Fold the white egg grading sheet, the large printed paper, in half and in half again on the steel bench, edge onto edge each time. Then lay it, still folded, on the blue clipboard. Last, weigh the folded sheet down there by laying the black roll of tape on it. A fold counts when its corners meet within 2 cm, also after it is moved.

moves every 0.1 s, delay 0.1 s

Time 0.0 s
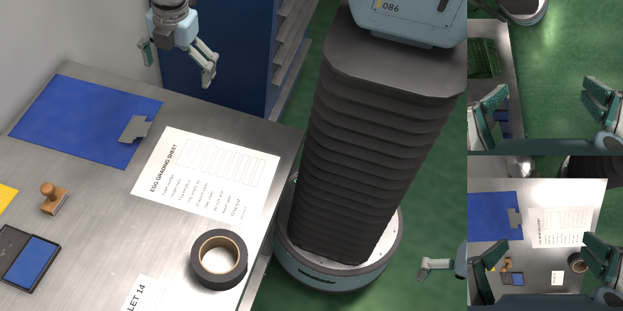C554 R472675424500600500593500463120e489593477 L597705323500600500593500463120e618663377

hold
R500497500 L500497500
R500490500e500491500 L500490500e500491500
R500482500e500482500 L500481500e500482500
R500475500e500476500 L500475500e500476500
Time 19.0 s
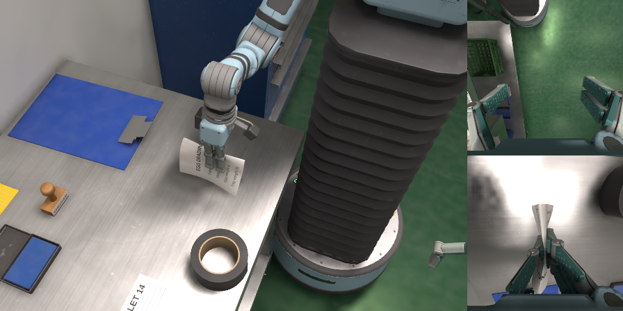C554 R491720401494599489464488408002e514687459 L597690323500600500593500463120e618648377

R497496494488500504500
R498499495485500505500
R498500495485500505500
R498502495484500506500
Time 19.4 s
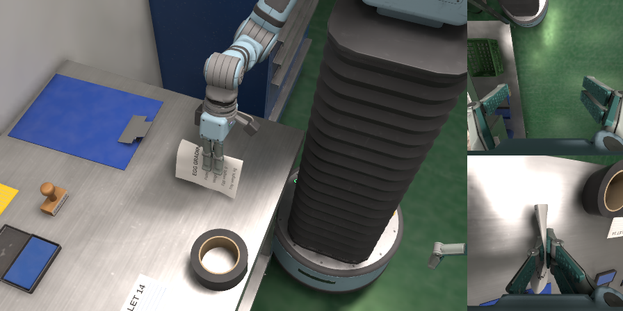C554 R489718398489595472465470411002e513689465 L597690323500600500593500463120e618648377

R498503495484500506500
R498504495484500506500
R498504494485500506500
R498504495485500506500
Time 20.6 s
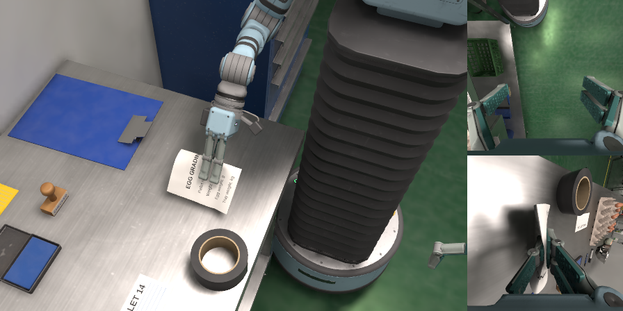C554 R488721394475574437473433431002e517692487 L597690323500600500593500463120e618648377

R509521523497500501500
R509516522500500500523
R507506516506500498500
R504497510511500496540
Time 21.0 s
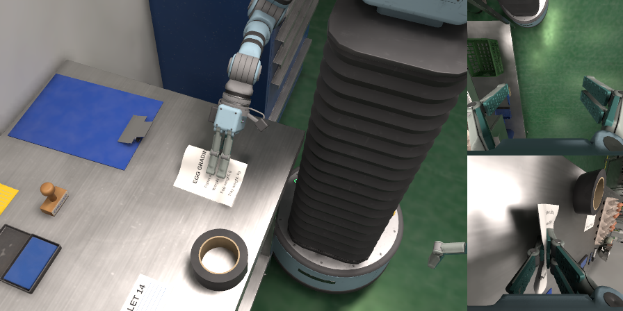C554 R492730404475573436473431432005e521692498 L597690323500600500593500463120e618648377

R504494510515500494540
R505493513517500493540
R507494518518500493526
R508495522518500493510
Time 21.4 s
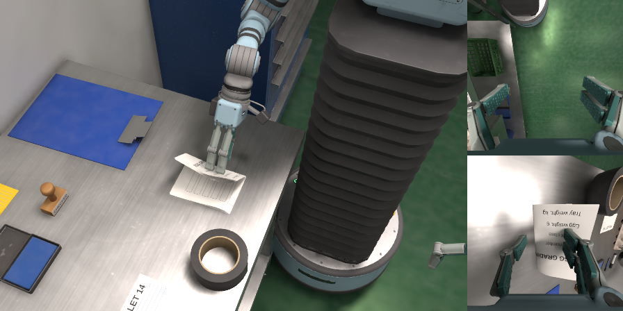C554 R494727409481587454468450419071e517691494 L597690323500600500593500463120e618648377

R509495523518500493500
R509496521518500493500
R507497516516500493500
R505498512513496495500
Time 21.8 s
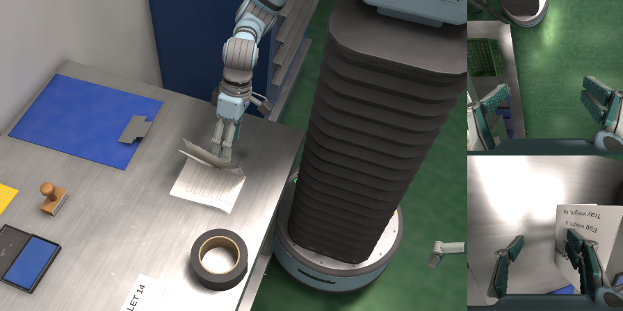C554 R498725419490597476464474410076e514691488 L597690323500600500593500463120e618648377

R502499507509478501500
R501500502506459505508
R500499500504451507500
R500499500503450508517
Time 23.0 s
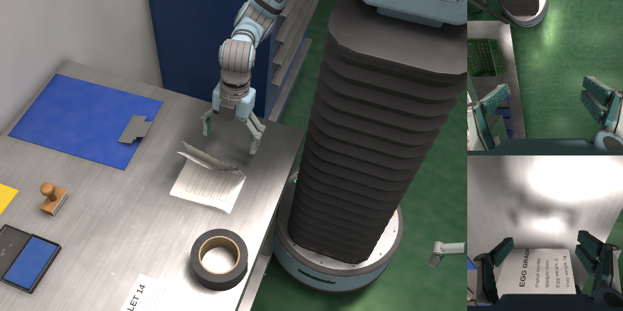C554 R499725421494599486593500464108e513691484 L597690323500600500593500463120e618648377

R497501498500501500503
R487501486504500498500
R478502474508500497500
R480504470510500496500
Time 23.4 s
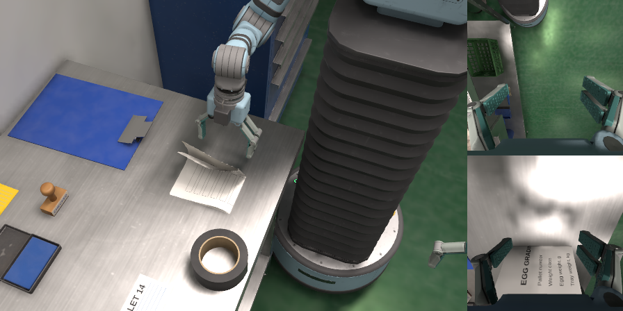C554 R495726417496599490593500464111e512690479 L597689323500600500593500463120e618648377

R487506473508500497500
R493509478504500499500
R495513484501500501500
R496514489
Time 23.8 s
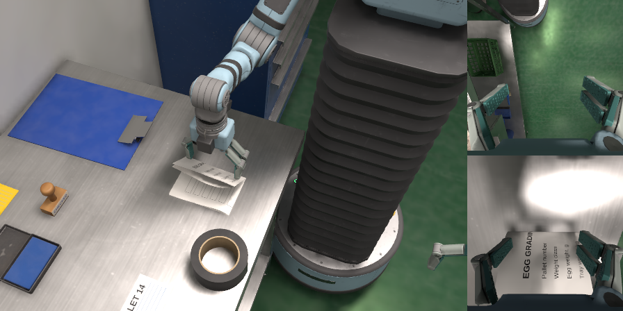C554 R489730406501600501593499464111e512687460 L597690323500600500593500463120e618648377

R497516492
R498515495
R499513498
R500508499
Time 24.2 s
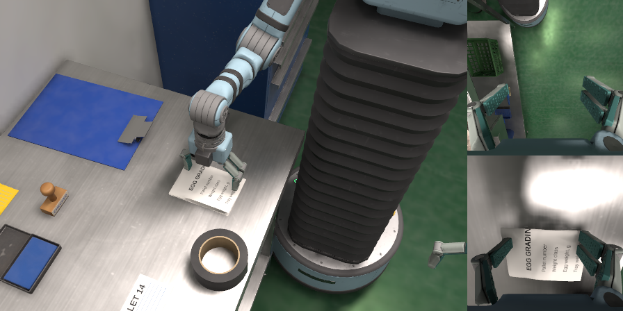C554 R488736403500600501593500464111e514686456 L597690323500600500593500463120e618648377

R500502500
R500497500500500500497
R498492500500500500490
R492491501500500500490
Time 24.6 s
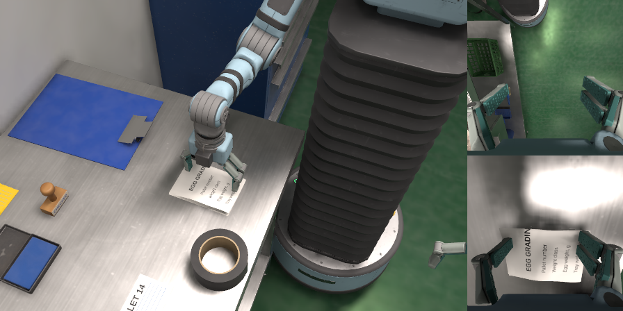C554 R488736403500600500593500464106e514686456 L597690323500600500593500463120e618648377

R487493504500500500490
R487495505500500500490
R490497505500500501490
R494502503500500501490
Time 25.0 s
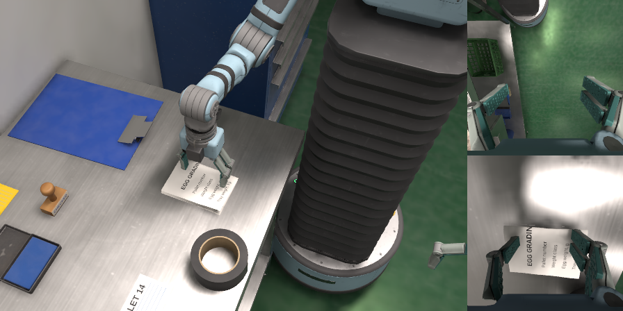C554 R483733404500600500593500464088e510685457 L597690323500600500593500463120e618648377

R498506501500500500490
R500505500
hold
R500503500500500500490
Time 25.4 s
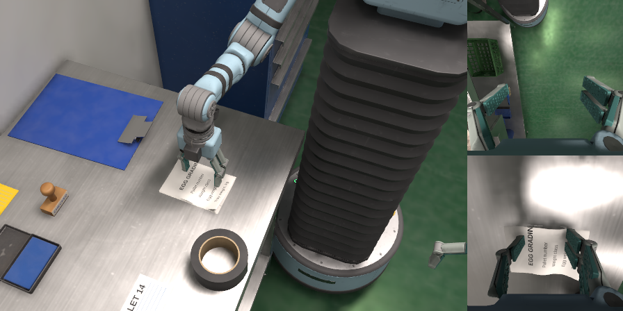C554 R482734405500600500593500464074e509684458 L597690323500600500593500463120e618648377

R500502500500500500490
hold
hold
R500503500500500500492
hold
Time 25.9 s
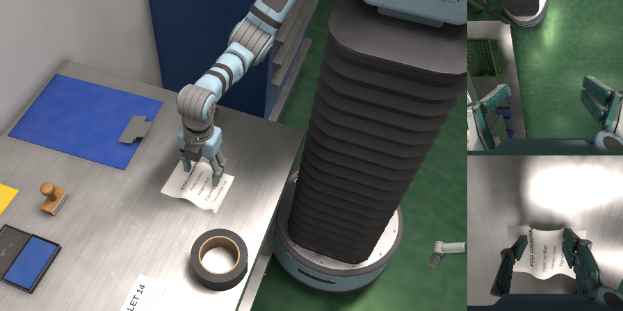C554 R482734405500600500593500464064e509684458 L597690323500600500593500463120e618648377

hold
hold
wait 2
R502503516
R503503531501499500500
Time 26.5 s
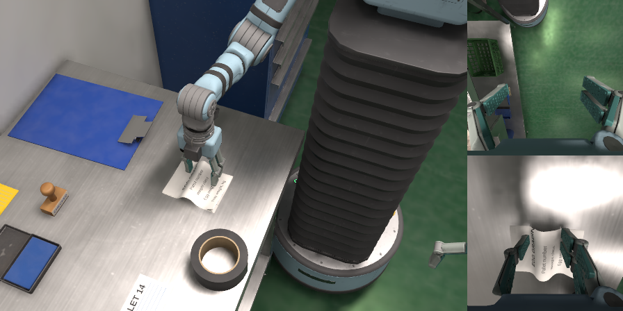C554 R482734405500600499593500464057e509684458 L597690323500600500593500463120e618648377

R504503538501497500500
R504503538
R504503538501498500500
R504503538501497500500
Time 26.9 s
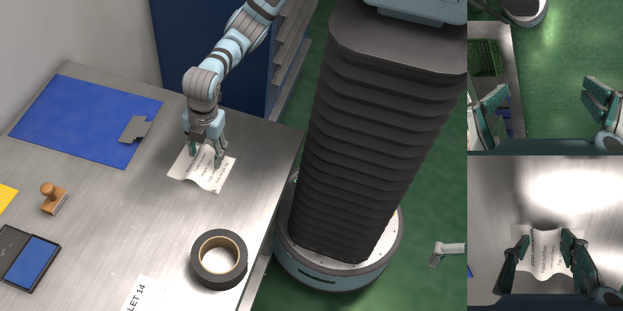C554 R484733419500600499594500466057e507687474 L597690323500600500593500463120e618648377

R504503538
R504503537501498499500
R503503537501498499500
R504503538501497500500
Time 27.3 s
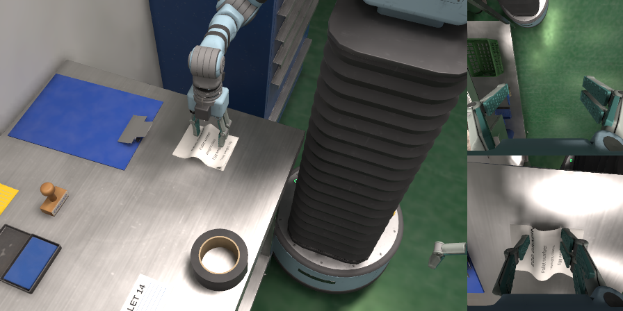C554 R486734434500600499595500470057e502683492 L597690323500600500593500463120e618648377

R504503538
R504503539501498500500
R504503539501497499500
R504503536
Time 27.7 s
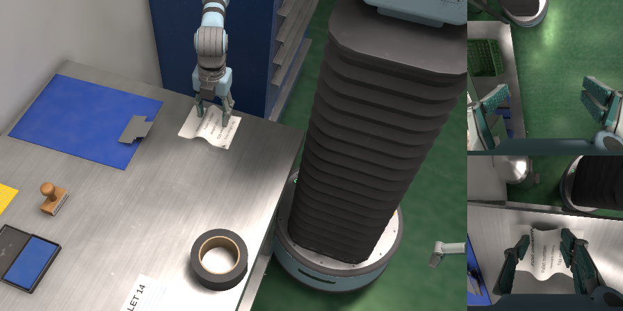C554 R488734450499600499596500473057e494669510 L597690323500600500593500463120e618648377

R502502523
R500502509501499500500
R500502503
hold
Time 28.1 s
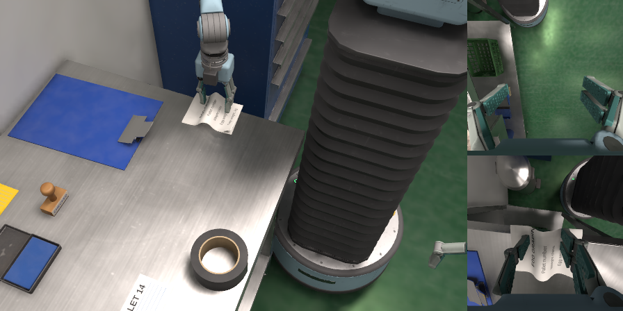C554 R489734459500600499597500475057e488654516 L597690323500600500593500463120e618648377

hold
R501502503501497500500
R501502505501494500500
R501502505500494500500
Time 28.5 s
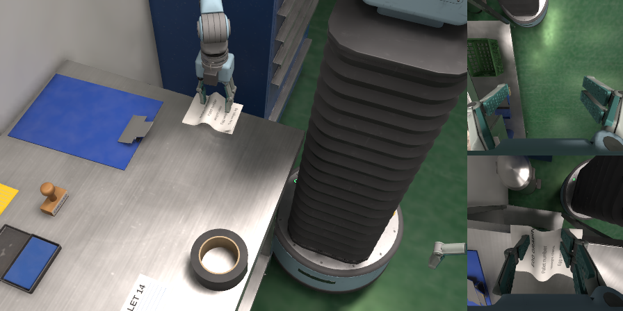C554 R489734459500600500597500477057e488654516 L597690323500600500593500463120e618648377

R501502503500496500508
hold
R500500502501499499510
R500496502
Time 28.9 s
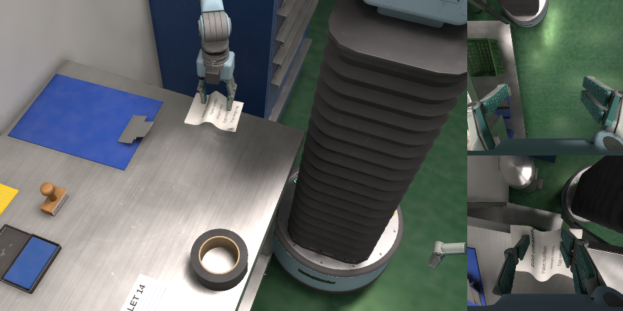C554 R489734460500600499599500483057e487653516 L597690323500600500593500463120e618648377

R501492502500499501500
R504488506499495507500
R508488511499489513500
R513493518499485516500
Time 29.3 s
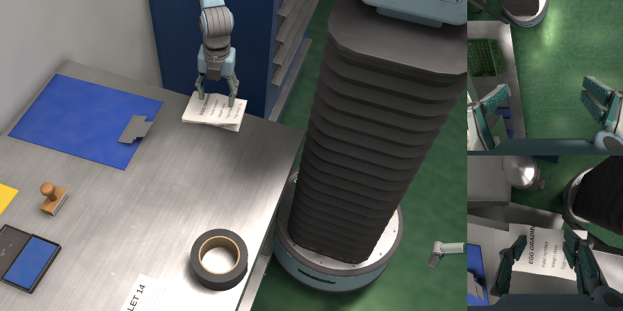C554 R490730462495600499599504486067e483644514 L597690323500600500593500463120e618648377

R514498524498484518497
R513503523497484519500
R511506518497484520495
R509506510494487519500
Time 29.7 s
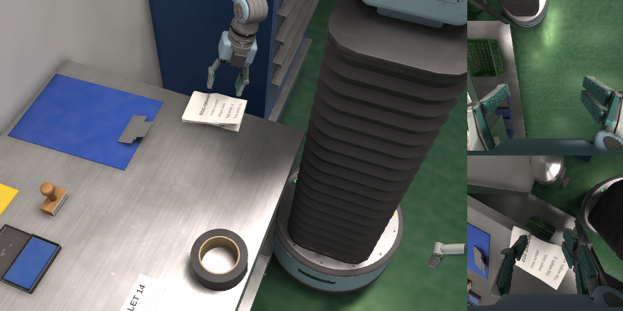C554 R495729470471595491595530509064e493649526 L597690323500600500593500463120e618648377

R509504502491490518500
R509503498490490518500
R509504497492490518492
R511504496494490519500
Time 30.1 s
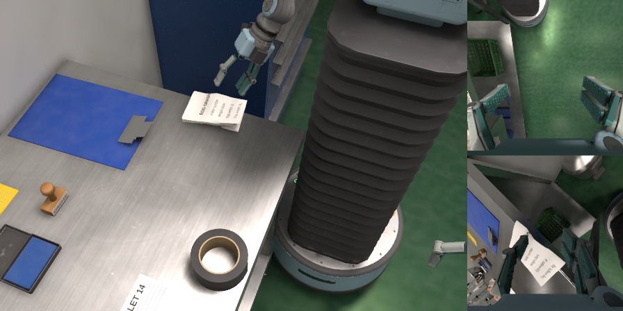C554 R499731472449582474580556519062e528661542 L597690323500600500593500463120e618648377

R513505496496489519494
R516506496499488520500
R517506496502486520495
R518505495504485518500
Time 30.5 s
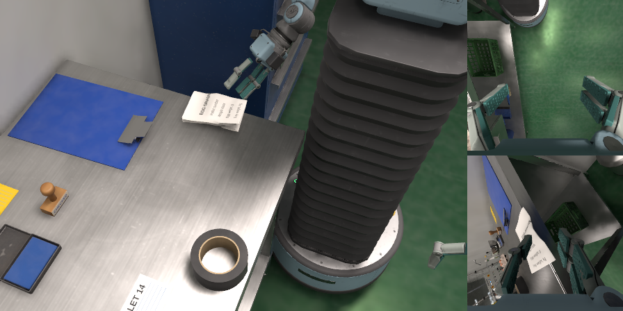C554 R504733470432562461557578526048e557664542 L597690323500600500593500463120e618648377

R518504495506485516500
R518503493506486515497
R517503493506487513500
R511502495504491508500
